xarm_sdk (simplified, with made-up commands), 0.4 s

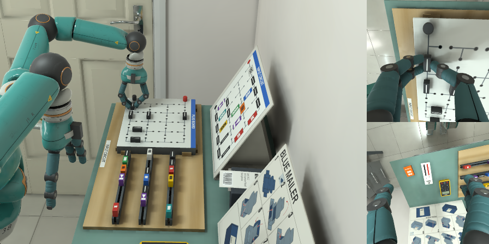R 372 -146 305, 0 0 -100, 0 100 0, 126, tips 0 -75 146, 12 74 147, -12 74 147. L 314 603 59, -7 -1 -100, 99 13 -7, 9, tips 0 12 144, 12 -14 146, -12 -14 146. Base. Camera 730 -906 931, -13 84 -52, 99 16 2
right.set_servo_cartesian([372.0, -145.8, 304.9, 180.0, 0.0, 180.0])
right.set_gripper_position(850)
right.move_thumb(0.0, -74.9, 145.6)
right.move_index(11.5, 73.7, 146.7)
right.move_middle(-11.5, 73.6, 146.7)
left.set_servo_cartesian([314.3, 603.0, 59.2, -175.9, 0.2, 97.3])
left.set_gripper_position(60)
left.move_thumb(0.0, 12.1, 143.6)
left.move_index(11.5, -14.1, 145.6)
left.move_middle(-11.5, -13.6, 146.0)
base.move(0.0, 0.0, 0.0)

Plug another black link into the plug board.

right.set_servo_cartesian([372.5, -145.7, 304.4, 180.0, 0.0, 180.0])
left.set_servo_cartesian([315.4, 599.2, 85.1, -175.8, 0.2, 97.3])
left.set_gripper_position(151)
left.move_thumb(0.0, 22.1, 144.3)
left.move_index(11.5, -23.2, 145.8)
left.move_middle(-11.5, -23.2, 146.1)
base.move(-0.1, -0.2, 0.0)
